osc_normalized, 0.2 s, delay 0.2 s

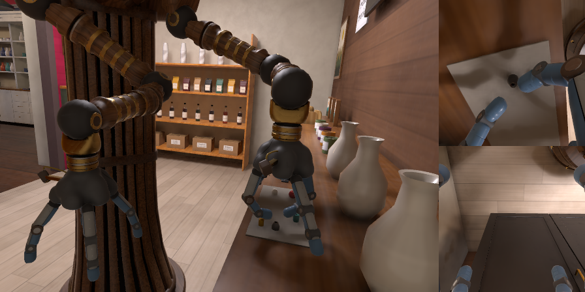R 572 -165 901, 0 0 -100, 0 100 0, 195, tips 0 -110 179, 109 0 179, 0 109 179, -109 0 179. L 778 206 984, 0 0 -100, -25 -97 0, 28, tips 0 24 162, 146 0 158, -1 -24 163, -146 0 158. Base. Camera 1189 -189 1273, -84 49 -23, 49 87 5

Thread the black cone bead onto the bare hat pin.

[0.000, 0.000, 0.000, 0.000, 0.000, 0.000, -1.00, 0.000, 0.000, 0.000, 0.000, 0.000, 0.000, 0.000, 0.000, 0.000, 0.000, 0.000, 0.000, -0.009, -0.001, -0.090, 0.000, 0.000, 0.000, 0.71, 0.000, 0.000, 0.000, 0.000, 0.000, 0.000, 0.000, 0.000, 0.000, 0.000, 0.000, 0.000, 0.000, 0.000, 0.000]
